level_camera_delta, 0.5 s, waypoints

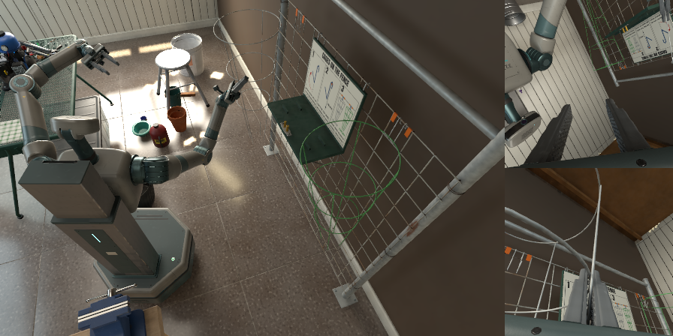R -29 919 1282, 54 -80 -26, -21 16 -96, 5. L -679 827 1242, 77 1 -64, 61 -30 73, 55. Base. Camera 1959, 1 80 61, 100 -1 0

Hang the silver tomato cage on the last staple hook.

R604505487503496498495 L500500500 B500500500
